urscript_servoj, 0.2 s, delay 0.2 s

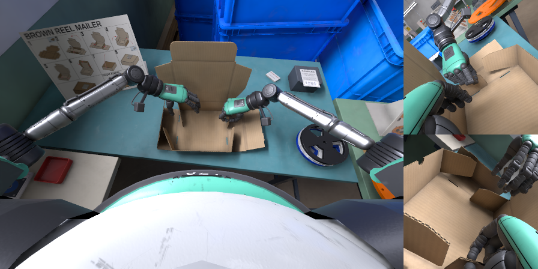R joints 34 42 -58 83 96 -51 -72, 420 -111 42, 2 14 -99, 9 99 14, 0, tips 17 34 106, 20 49 106, 6 45 63, -10 43 56, -22 42 51. L joints 38 42 -57 92 95 -56 -62, 420 70 117, 0 -18 -98, -5 98 -18, 89, tips 15 5 124, 21 -99 126, 4 -99 125, -13 -99 122, -27 -98 106. Torso joints 389. Base. Head 0 63. Camera 66 0 626, 44 0 -90, 0 -100 0
servoj([0.5870, 0.7337, -1.0124, 1.4464, 1.6710, -0.8983, -1.2531]) # right
rq_move(255) # right
set_thumb([0.017, 0.034, 0.106]) # right
set_index([0.020, 0.049, 0.106]) # right
set_middle([0.006, 0.045, 0.063]) # right
set_ring([-0.010, 0.043, 0.056]) # right
set_little([-0.022, 0.042, 0.051]) # right
servoj([0.6610, 0.7374, -0.9868, 1.6040, 1.6516, -0.9782, -1.0845]) # left
rq_move(19) # left
set_thumb([0.015, 0.005, 0.124]) # left
set_index([0.021, -0.099, 0.126]) # left
set_middle([0.004, -0.099, 0.125]) # left
set_ring([-0.013, -0.099, 0.122]) # left
set_little([-0.027, -0.098, 0.106]) # left
set_torso([0.389])
set_base([0.000, 0.000, 0.0000])
set_head([0.0010, 1.1007])

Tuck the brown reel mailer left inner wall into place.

servoj([0.5807, 0.7124, -1.0168, 1.4125, 1.6789, -0.8990, -1.2786]) # right
set_thumb([0.020, 0.052, 0.094]) # right
set_index([0.025, 0.029, 0.090]) # right
set_ring([-0.010, 0.042, 0.056]) # right
set_little([-0.021, 0.041, 0.051]) # right
servoj([0.7070, 0.5476, -1.0896, 1.4330, 1.4969, -0.9728, -1.0497]) # left
rq_move(20) # left
set_index([0.021, -0.099, 0.125]) # left
set_ring([-0.013, -0.098, 0.121]) # left
set_little([-0.028, -0.099, 0.106]) # left
